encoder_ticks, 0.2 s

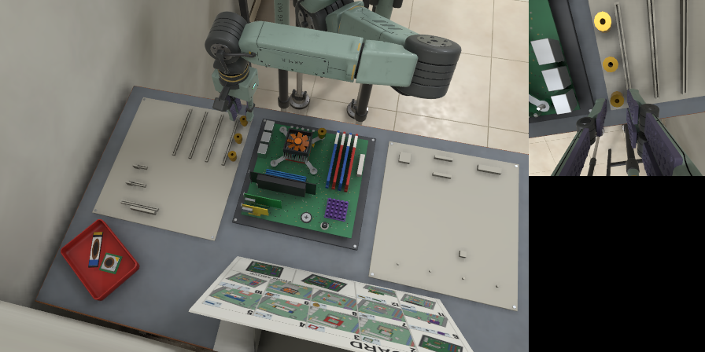R joints -47 112 66 134 58 90 -82, 492 -143 840, 0 0 -100, -18 -98 0, 25. Torso joints 497. Base. Camera 1014 102 1681, -40 -16 -90, -24 97 -7
1512,3324,2802,3572,2707,3074,1120,25,497,0,0,2048

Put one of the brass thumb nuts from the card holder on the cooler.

1521,3299,2814,3584,2732,3078,1107,25,498,0,0,2048
